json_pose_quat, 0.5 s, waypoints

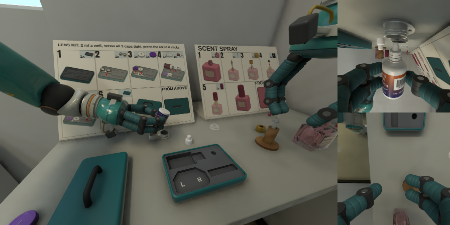R 313 -289 131, -1 0 -100, 100 6 -1, 32, tips 0 -25 145, 12 24 147, -12 24 147. L 464 -63 66, -13 -95 -27, 99 -14 0, 26, tips 0 22 145, 12 -21 146, -12 -21 146. Base. Head -14 26. Camera 194 -23 216, 87 -22 -44, -25 -97 0
{"right": {"position": [0.313, -0.289, 0.131], "rotation": [0.003, -0.687, -0.726, 0.002], "gripper": 0.032, "thumb": [0.000, -0.025, 0.145], "index": [0.012, 0.024, 0.147], "middle": [-0.012, 0.024, 0.147]}, "left": {"position": [0.464, -0.063, 0.066], "rotation": [0.395, 0.602, 0.524, -0.454], "gripper": 0.026, "thumb": [0.000, 0.022, 0.145], "index": [0.012, -0.021, 0.146], "middle": [-0.012, -0.021, 0.146]}, "base": [0.000, 0.000, 0.000], "head": [-0.249, 0.450]}

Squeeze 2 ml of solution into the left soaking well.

{"right": {"thumb": [0.000, -0.026, 0.146]}, "left": {"gripper": 0.011, "thumb": [0.000, 0.009, 0.141], "index": [0.012, -0.012, 0.143], "middle": [-0.012, -0.010, 0.143]}, "head": [-0.249, 0.448]}
